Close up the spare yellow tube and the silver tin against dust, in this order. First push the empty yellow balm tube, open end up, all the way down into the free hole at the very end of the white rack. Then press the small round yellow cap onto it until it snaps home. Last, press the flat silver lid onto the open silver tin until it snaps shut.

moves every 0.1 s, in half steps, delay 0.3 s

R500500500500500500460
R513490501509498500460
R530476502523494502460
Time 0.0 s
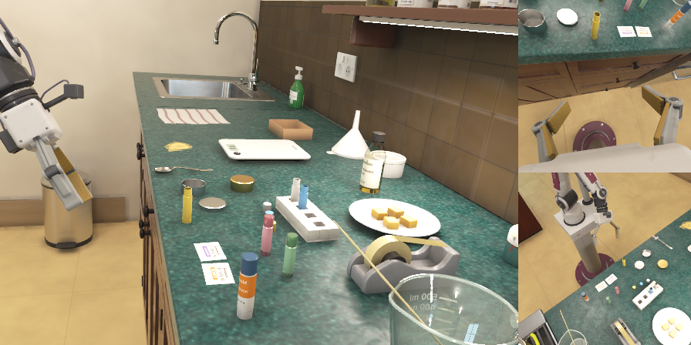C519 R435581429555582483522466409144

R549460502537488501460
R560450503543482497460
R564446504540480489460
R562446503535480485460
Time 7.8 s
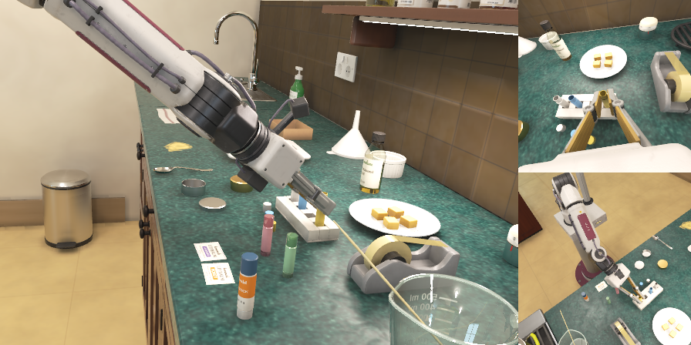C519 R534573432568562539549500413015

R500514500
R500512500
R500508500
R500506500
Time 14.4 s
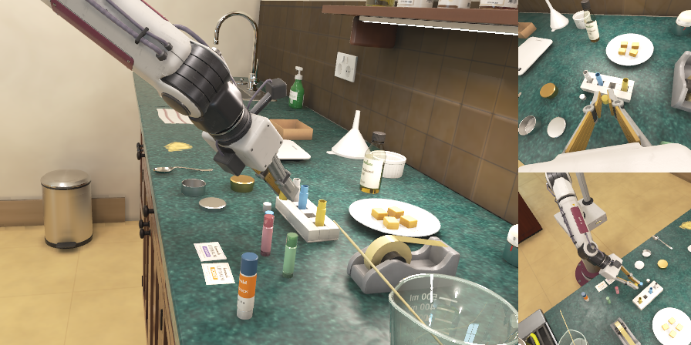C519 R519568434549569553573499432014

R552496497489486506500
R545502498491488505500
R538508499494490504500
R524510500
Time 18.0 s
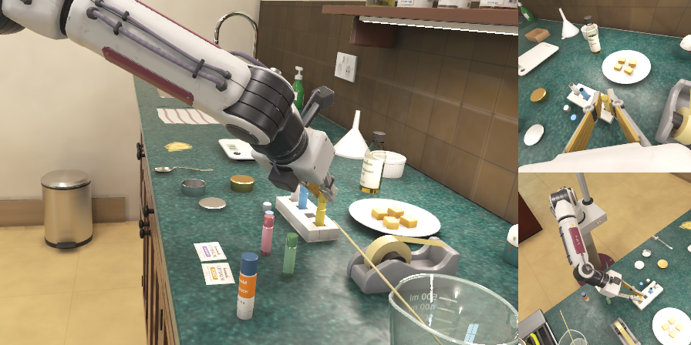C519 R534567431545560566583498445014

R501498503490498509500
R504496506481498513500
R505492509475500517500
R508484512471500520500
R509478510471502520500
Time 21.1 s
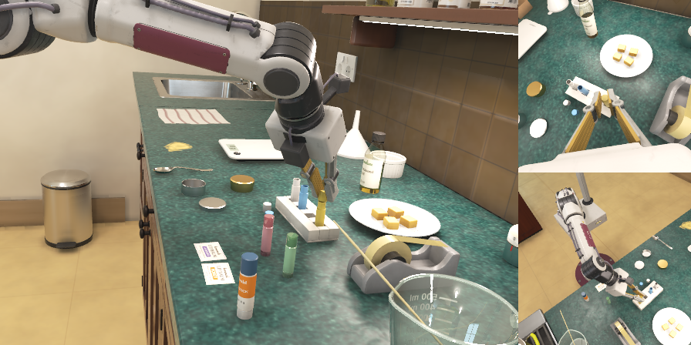C519 R535567432535578552583499445014

R497504497516500488500
R497502497519500487500
R498502495519500487500
R498502495518500488500
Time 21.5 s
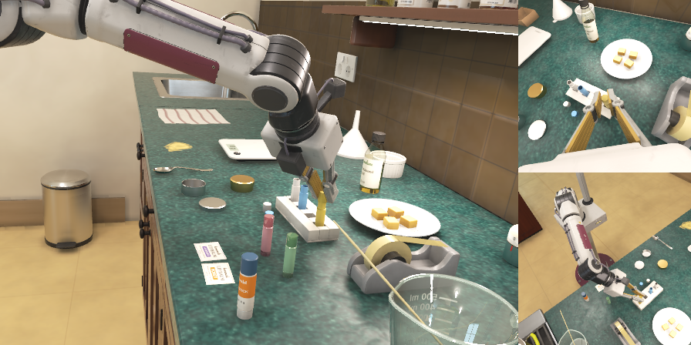C519 R535568432538573557583499445014

R499500497513500490500
hold
R501500498
R501502498503500499500
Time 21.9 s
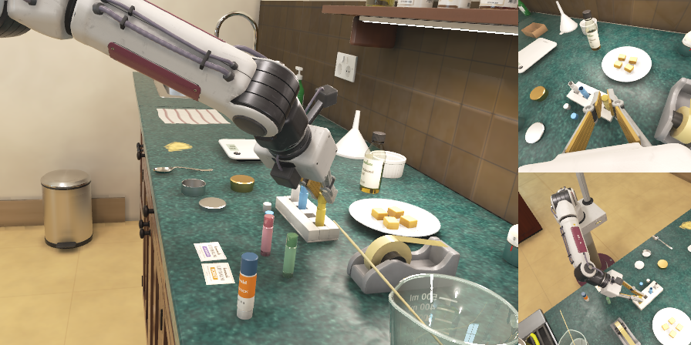C519 R534568431543563564583499445014

hold
hold
hold
R499506502
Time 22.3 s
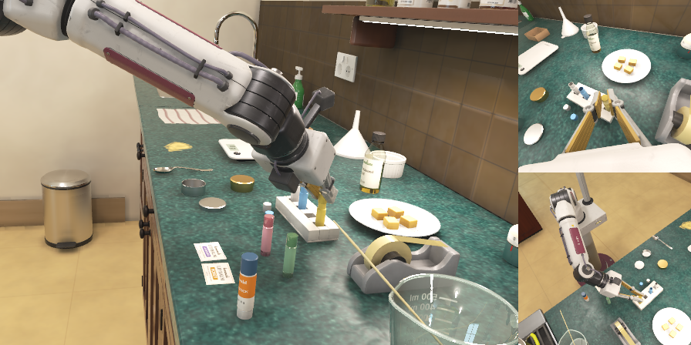C519 R534568431544561566583499445014

R499512502
R499516502
R500516500
R500516500
R500516500
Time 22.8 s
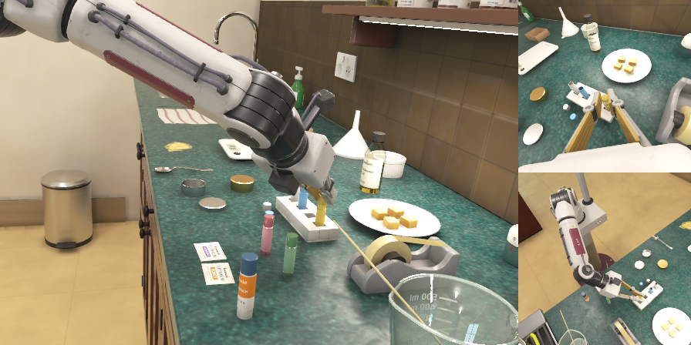C519 R534569431544561566583499445014

R500520500
R500524500
hold
hold
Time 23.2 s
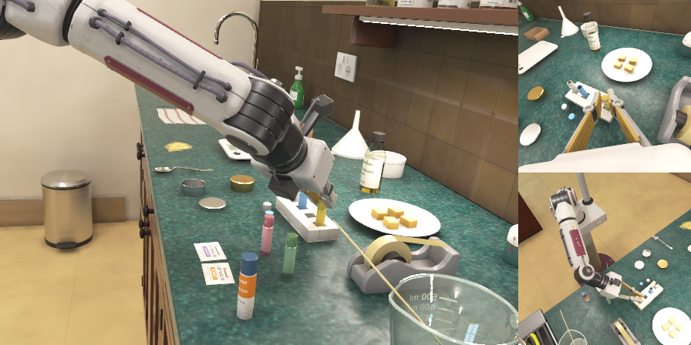C519 R535570431545560566583499445014

R497522501
hold
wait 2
R497512501497500503521
R497502501
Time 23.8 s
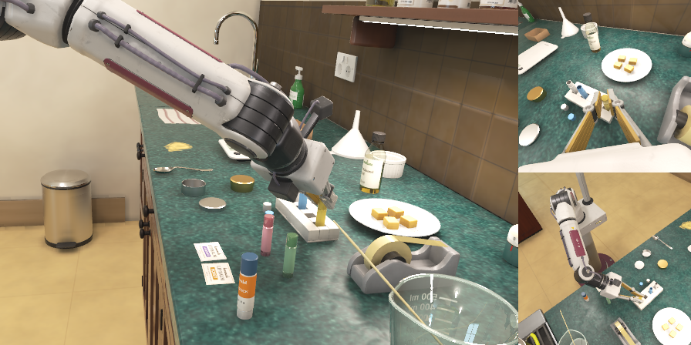C519 R535571431545559567583498445014

R497500501
hold
hold
hold
hold
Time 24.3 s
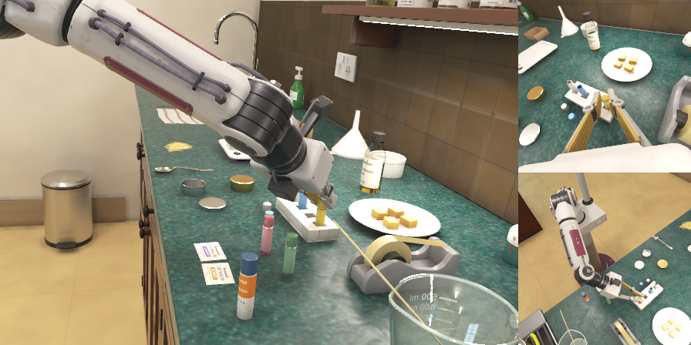C519 R534571431545560566583499445022

hold
hold
R500474500500500500534
R495446502500498500500
R472418509500492500500
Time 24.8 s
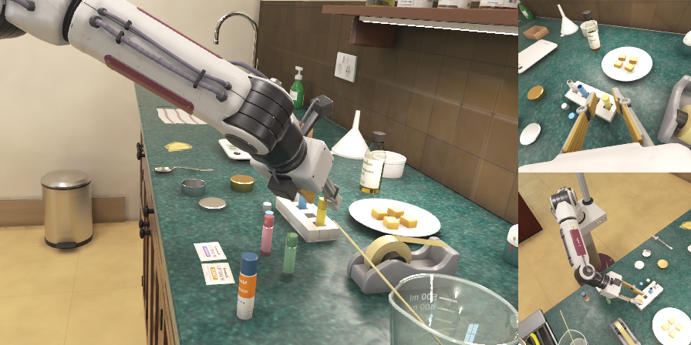C519 R534571431545561566583499445036

R444412519499486502500
R412430531499482502500
R388460540499482502500
R375484545499480502500
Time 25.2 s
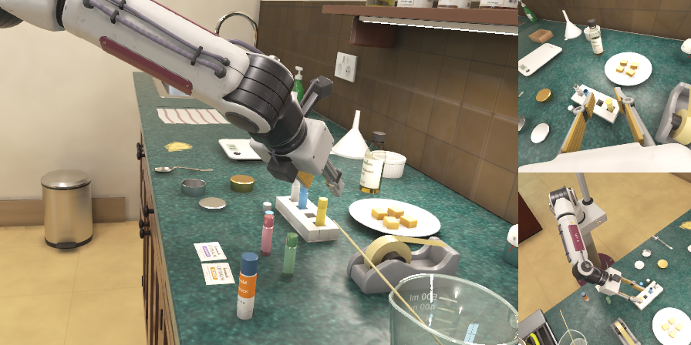C519 R532562432543561567584499446056

R368494546498480504500
R365500547498478504500
R365506547498478504500
R374528547498478504500
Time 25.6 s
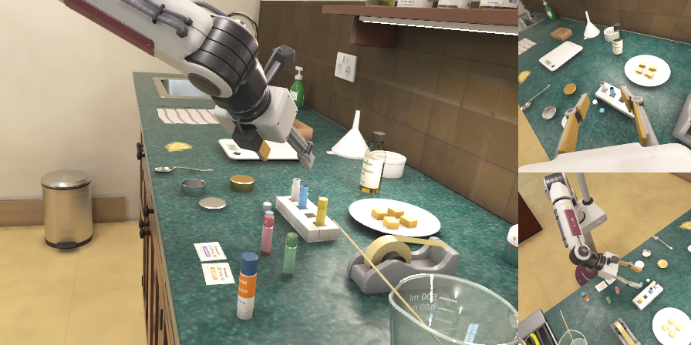C519 R515555438536561570589499455070

R389554543498480504500
R424580534498480504500
R454596524497482501500
R481590513499486502500
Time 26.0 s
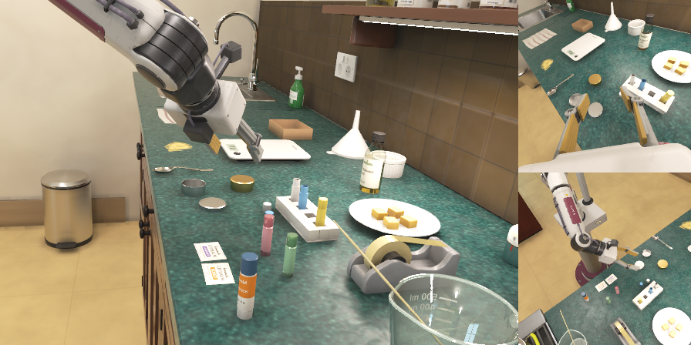C519 R494557445528562573594499465070

R492576508499490502500
R498548504
R499526502
hold
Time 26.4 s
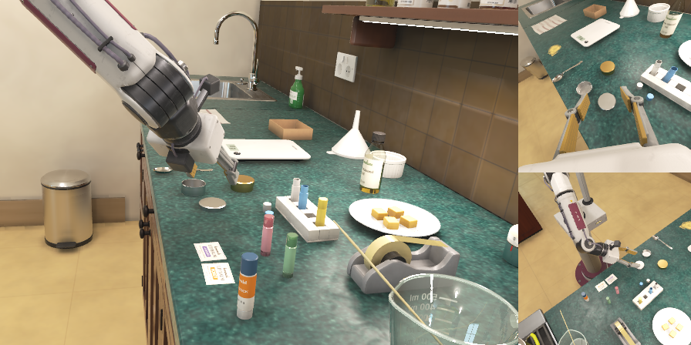C519 R486571449521563575596500474070

hold
hold
hold
R502512505
